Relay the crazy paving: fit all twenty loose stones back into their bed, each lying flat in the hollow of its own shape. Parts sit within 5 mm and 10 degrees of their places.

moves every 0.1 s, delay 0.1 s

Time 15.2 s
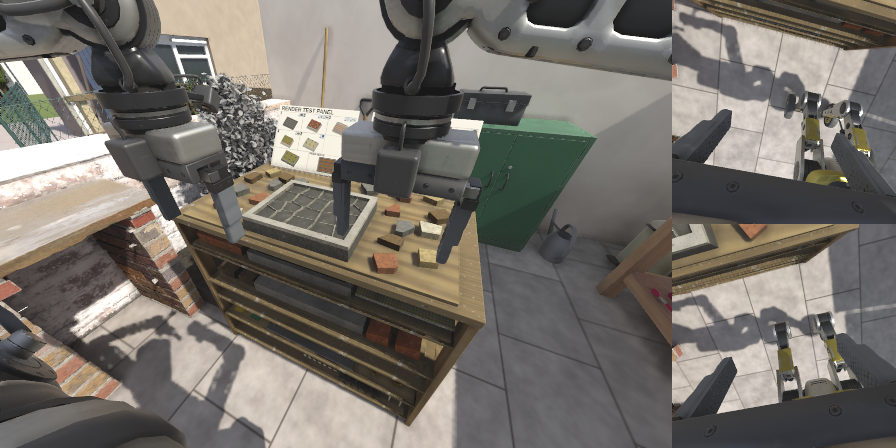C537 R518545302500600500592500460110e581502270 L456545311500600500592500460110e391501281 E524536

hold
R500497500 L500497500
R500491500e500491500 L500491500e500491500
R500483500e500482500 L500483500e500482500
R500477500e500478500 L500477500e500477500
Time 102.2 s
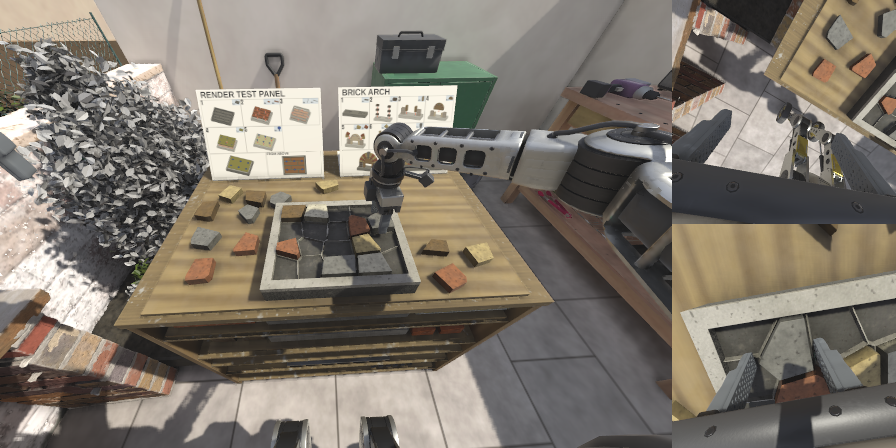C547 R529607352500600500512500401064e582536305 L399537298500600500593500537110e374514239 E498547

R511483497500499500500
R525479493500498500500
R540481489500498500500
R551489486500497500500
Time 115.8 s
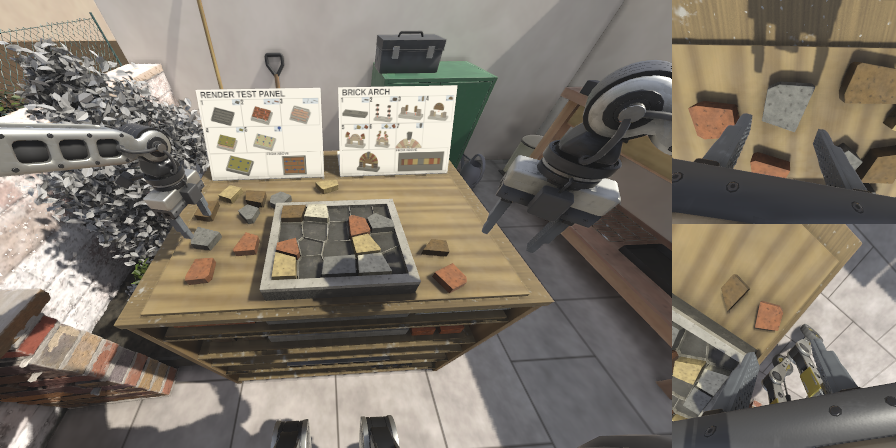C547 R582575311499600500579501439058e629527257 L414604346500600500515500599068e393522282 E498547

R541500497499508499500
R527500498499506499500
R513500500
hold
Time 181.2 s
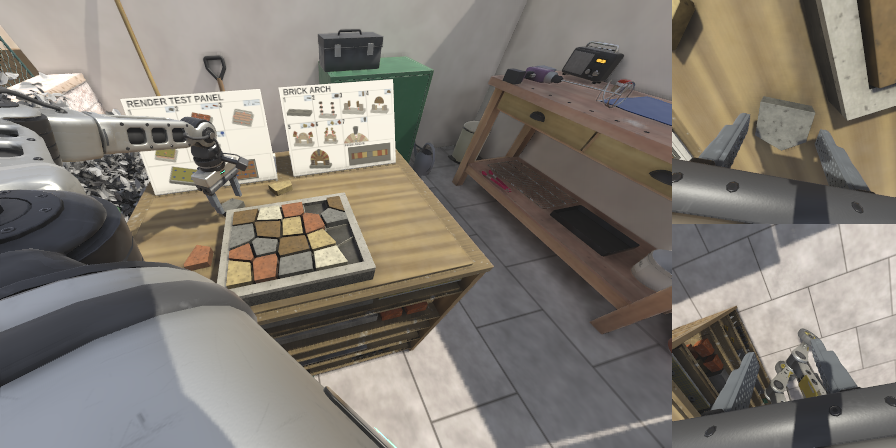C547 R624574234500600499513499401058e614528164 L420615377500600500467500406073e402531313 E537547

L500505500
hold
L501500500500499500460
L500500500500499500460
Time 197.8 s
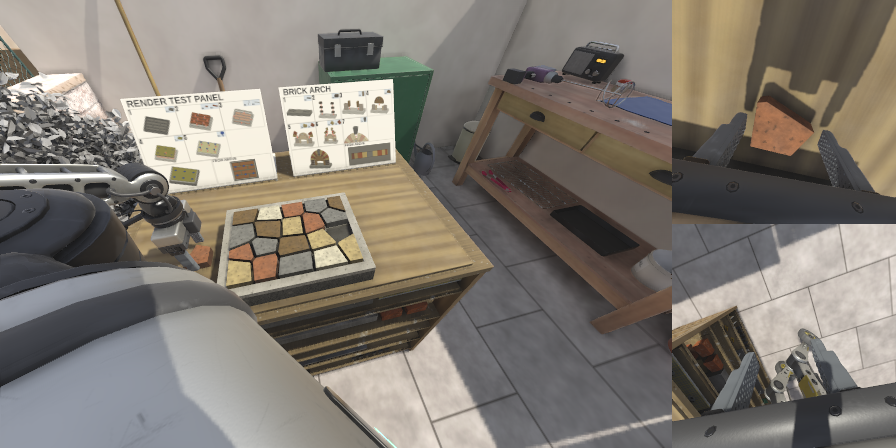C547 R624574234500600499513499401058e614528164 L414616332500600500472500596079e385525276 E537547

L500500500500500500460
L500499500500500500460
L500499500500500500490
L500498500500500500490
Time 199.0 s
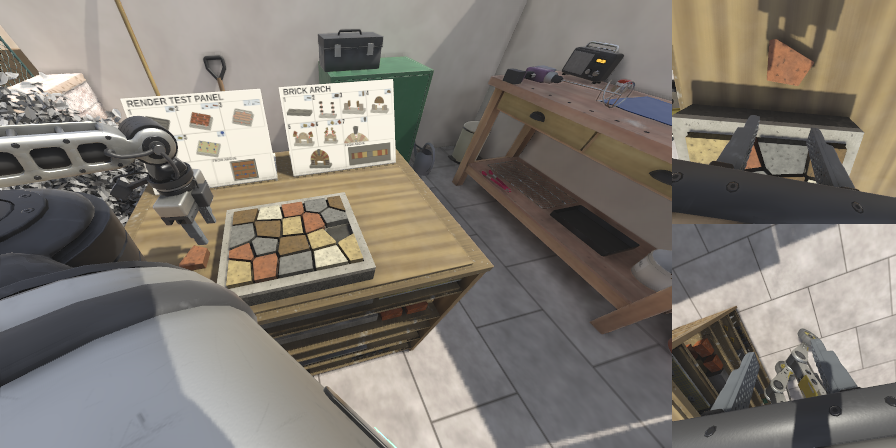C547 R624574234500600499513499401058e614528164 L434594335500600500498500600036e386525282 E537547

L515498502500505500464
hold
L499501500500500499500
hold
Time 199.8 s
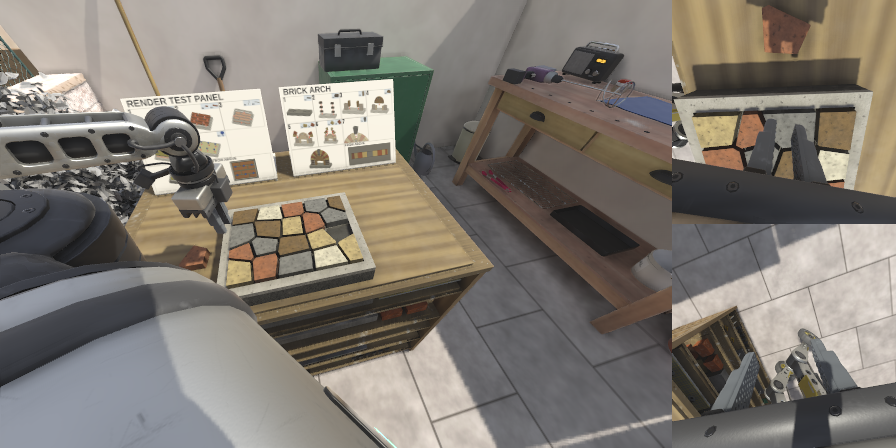C547 R624574234500600499513499401058e614528164 L437594335500600500502500600040e387525285 E537547

L477505496500494500538
L466510495500491500500
L460514494500489500500
L459517493500488500500e497498475
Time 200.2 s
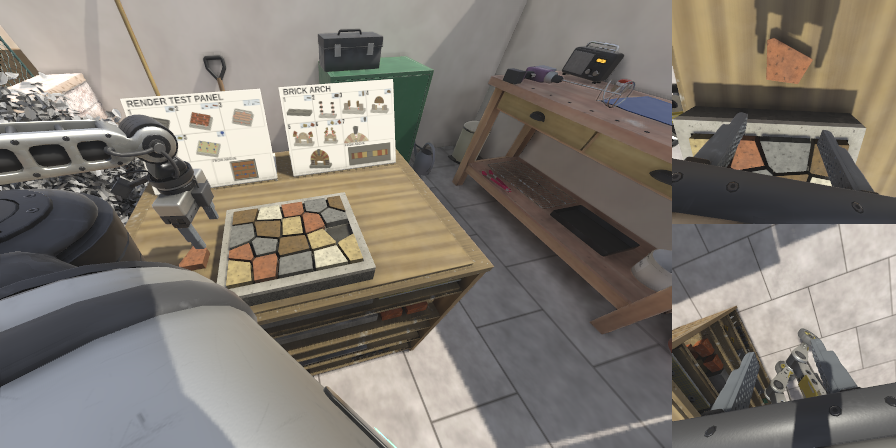C547 R624574234500600499513499401058e614528164 L426597333500600500492500600078e386523278 E537547

L465516494500490500500e498501481
L475511496500493500500
L486506498
L495503499500499501500
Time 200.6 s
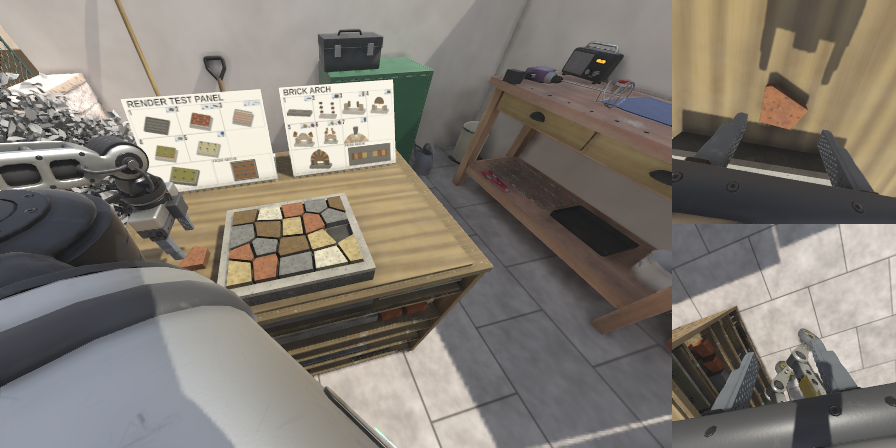C547 R624574234500600499513499401058e614528164 L412603331501600500478500598078e385523269 E537547

hold
hold
L501501501
L500507501
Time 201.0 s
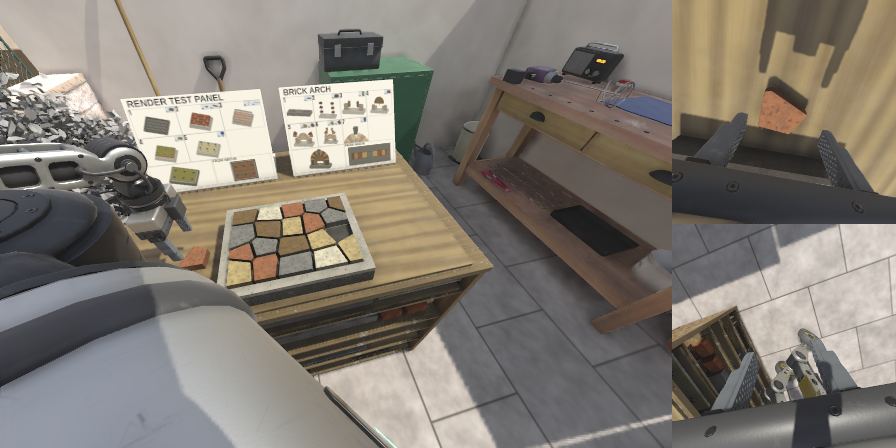C547 R624575234500600499513499401058e614528164 L412604331500600500478500598078e385523269 E537547

L500514500
L500519500
L500520500
L500518500e500507505
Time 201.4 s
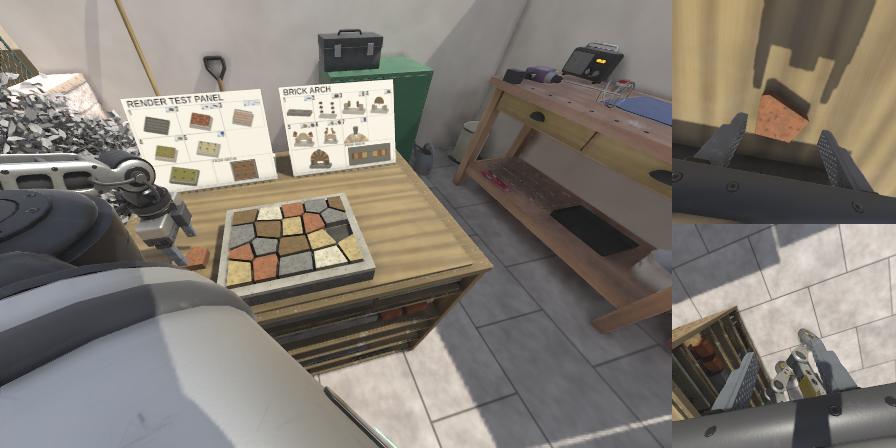C547 R624575234500600499513499401058e614528164 L412611331500600500478500598078e385524273 E537547

L500514500e500506504
L500509501
L500505501
hold
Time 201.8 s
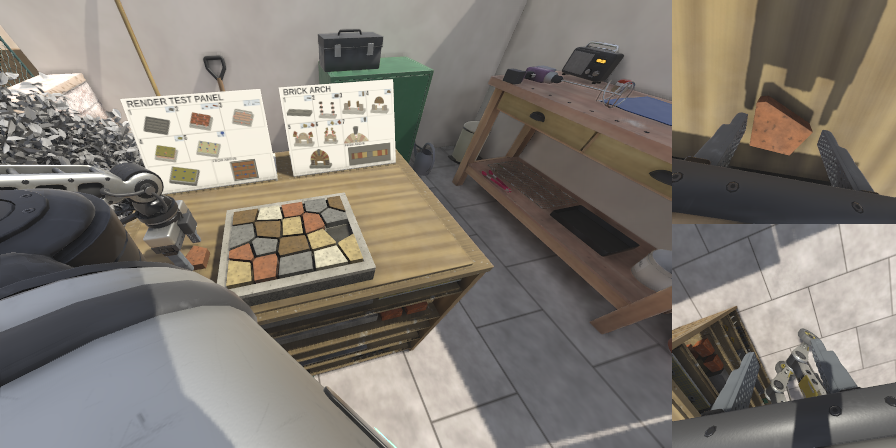C547 R624574234500600499513499401058e614528164 L412616331500600500478500598078e385525274 E537547

L500500500500500500460
L500500500500500500460
L500500500500500500460
L500500500500500500490
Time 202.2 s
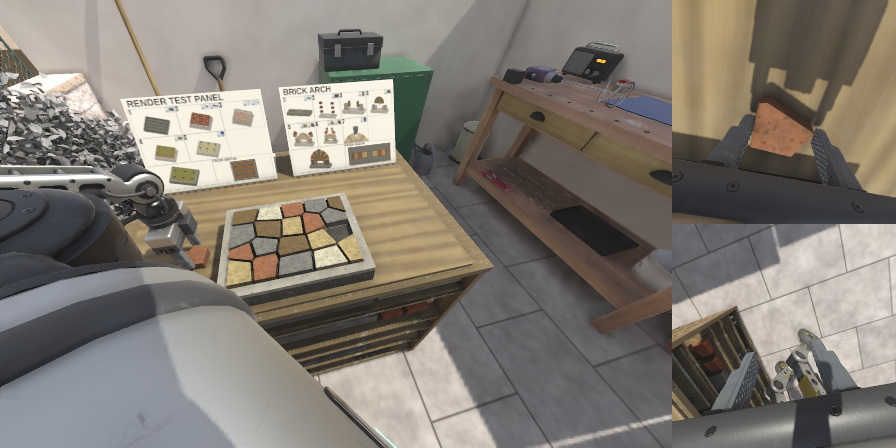C547 R624574234500600499513499401058e614528164 L412616331500600500478500598063e385525274 E537547

L500499500500500500490
L500493500500500500490
L502484500500501500500
L513473501500505500500
L525464503500509500500
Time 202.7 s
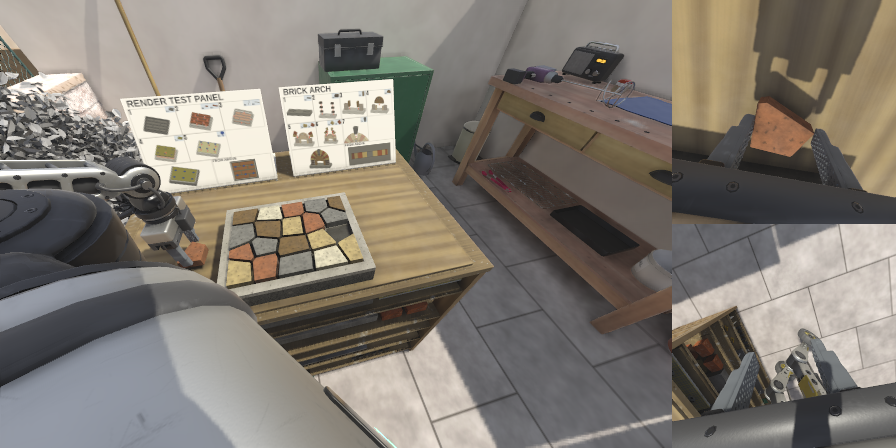C547 R624574234500600499513499401058e614528164 L413611331500600500480500598063e385524273 E537547

L540462506500513500500e501500511
L553465508500517500500e503506525
L560475509500520500500e508507541
L561485509500521500500e513509549
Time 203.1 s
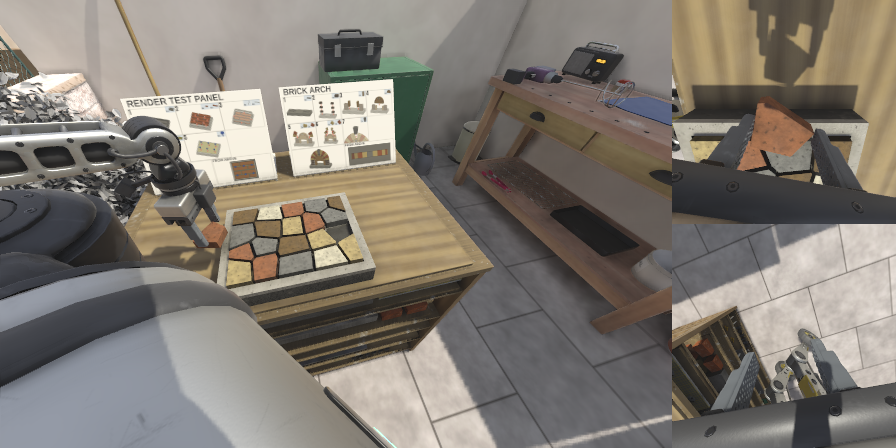C547 R624574234500600499513499401058e614528164 L436594335500600500506500600063e387525284 E537547

L562493510500521499500
L562499509500521499500
L562501509500521500500
L562503509500521500500
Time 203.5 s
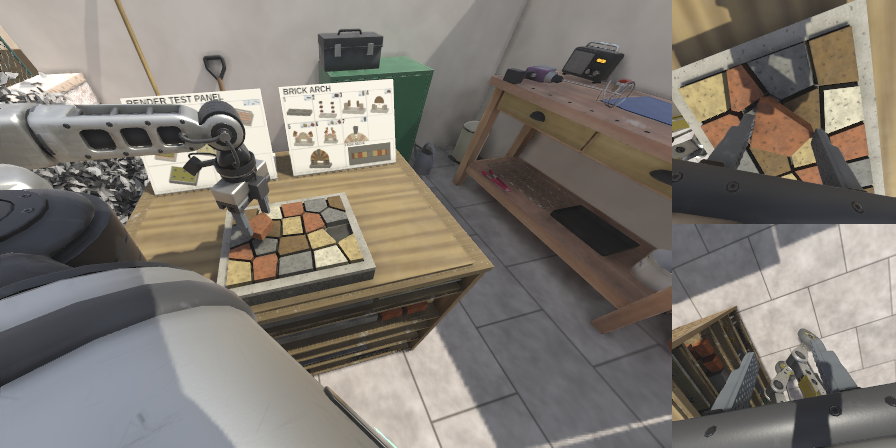C547 R624574234500600499513499401058e614528164 L463593339500600500538500592063e398529309 E537547

L562504510500521500500
L562506510500521499500
L560507509500521499500e552507537
L556506507500519499500
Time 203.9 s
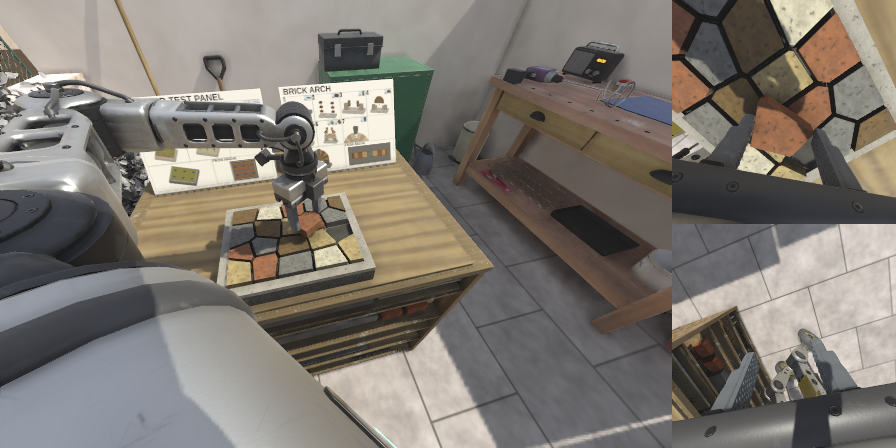C547 R624574234500600499513499401058e614528164 L490596343500600500566501575063e420534329 E537547

L543504506501514499500
L527503504501510500500
L512501502
L503500501
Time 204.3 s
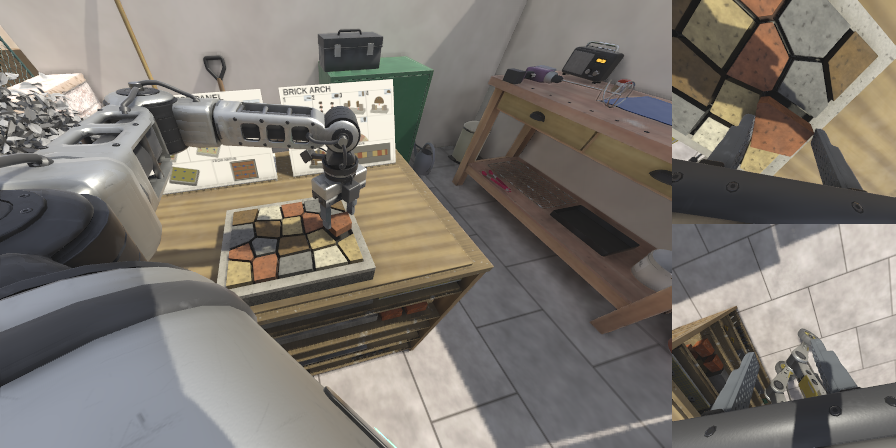C547 R624574234500600499513499401058e614528164 L504597345500600500577500564063e433535335 E537547

L500500500
hold
L500500500
L500503500
L500507500
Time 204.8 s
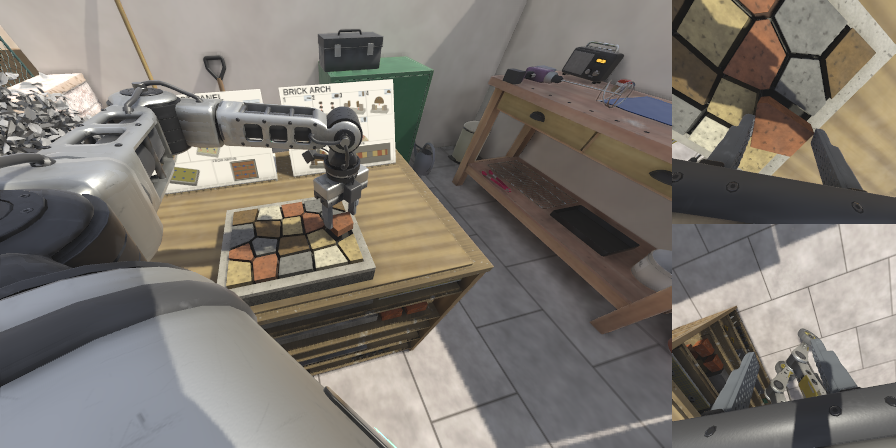C547 R624574234500600499513499401058e614528164 L504598346500600501577500564063e433536335 E537547

L500510500
L500511500
L500510500
L500508499
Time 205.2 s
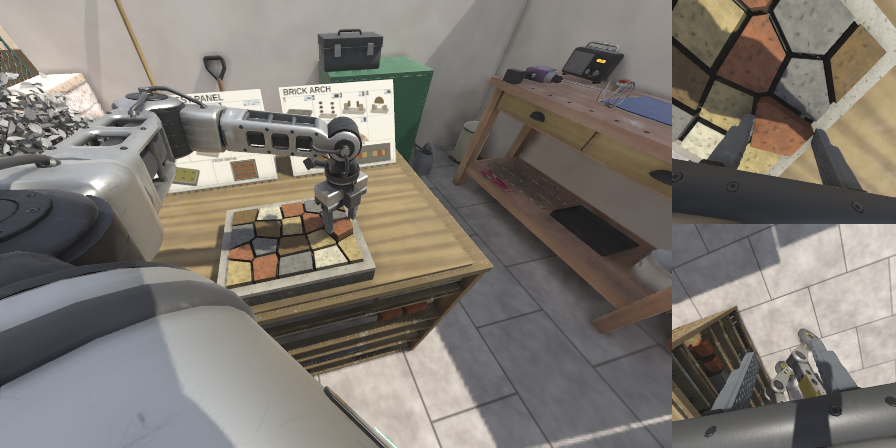C547 R624574234500600499513499401058e614528164 L504602346500600501577500564063e433537335 E537547

L500505499
L500503500
hold
hold
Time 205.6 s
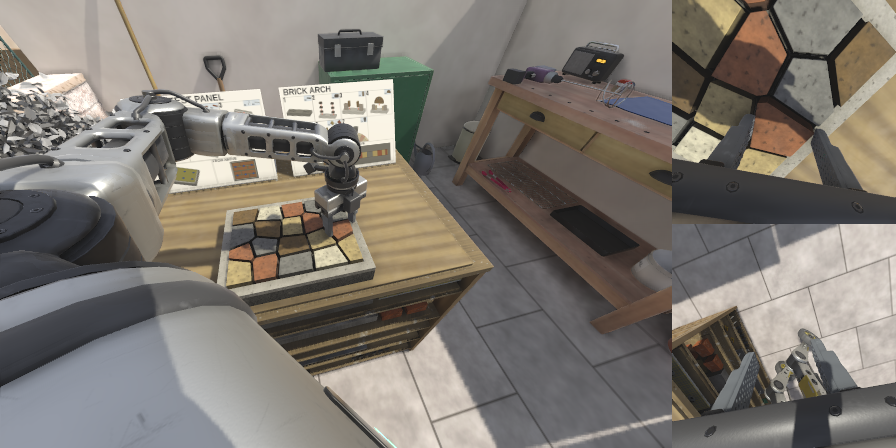C547 R624574234500600499513499401058e614528164 L504604345500600500577500564063e433538335 E537547

hold
L500500500500500500510
hold
hold
hold
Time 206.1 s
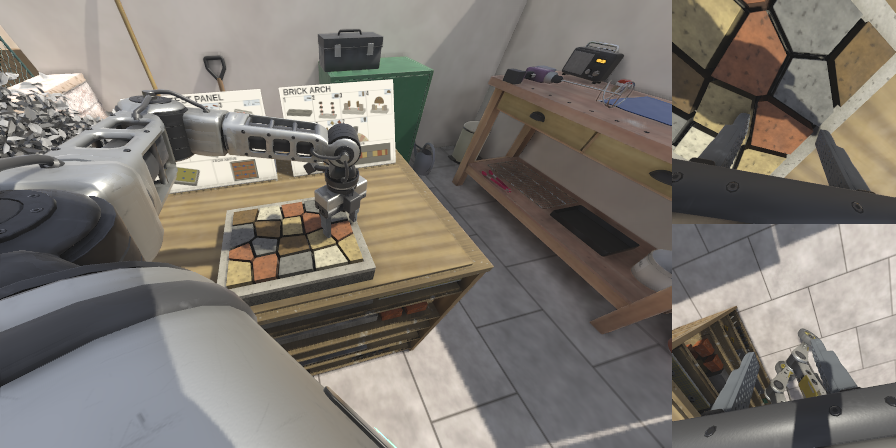C547 R624574234500600499513499401058e614528164 L504604345500600500577500564073e433538335 E537547

L499497500
L498491500
L491482501500497500537
L479473502500494500500
L466465504500491500500
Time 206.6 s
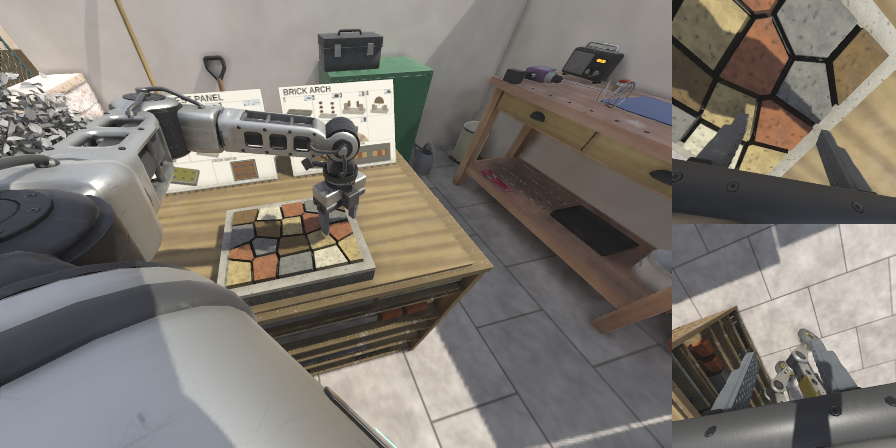C547 R624575234500600499513499401058e614528164 L502600346500600500575500566090e431536334 E537547

L455460505499488500500
L451460505499487500500
L452464505500487500500
L459472505500489500500
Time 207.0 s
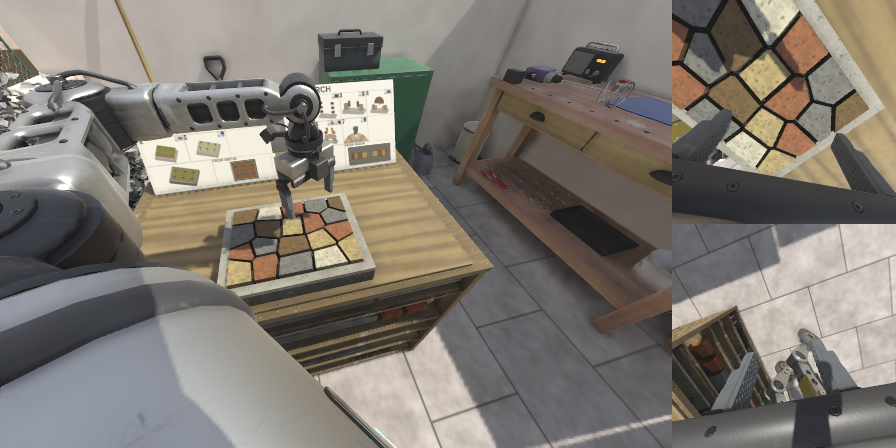C547 R624574234500600499513499401058e614528164 L481581348501600500562499579110e411530322 E537547

L471482503499493500500
L484490502499496501500
L494496501
hold
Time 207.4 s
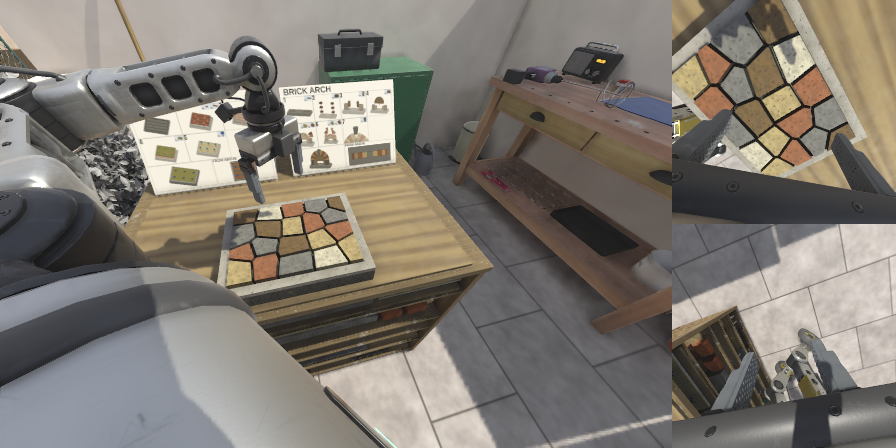C547 R624574234500600499513499401058e614528164 L470574349500600500553500585110e406529318 E537547

hold
hold
hold
hold
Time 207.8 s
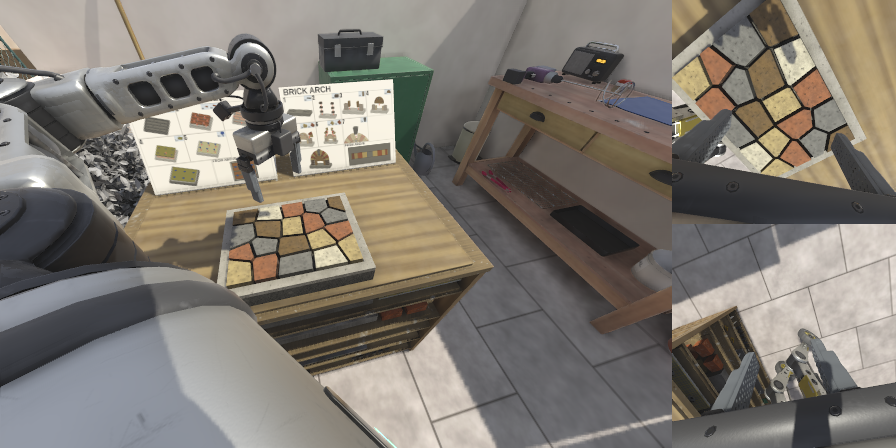C547 R624574234500600499513499401058e614528164 L470574349500600500553500585110e406529318 E537547

hold
hold
hold
hold
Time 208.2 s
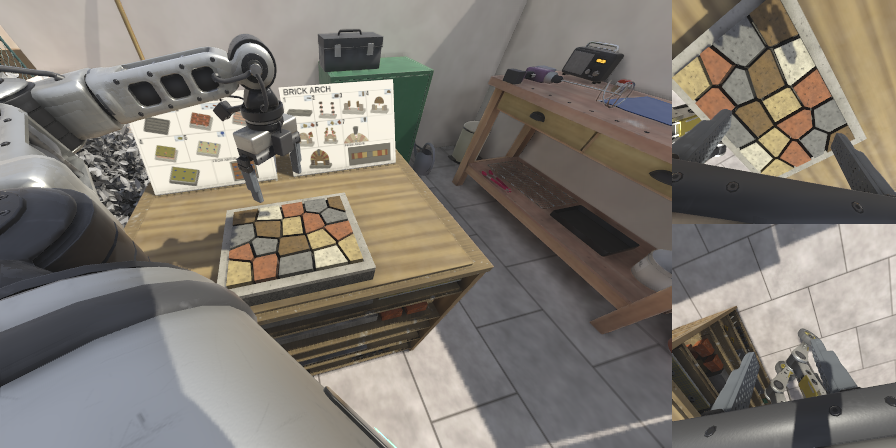C547 R624574234500600499513499401058e614528164 L470574349500600500553500585110e406529318 E537547

done
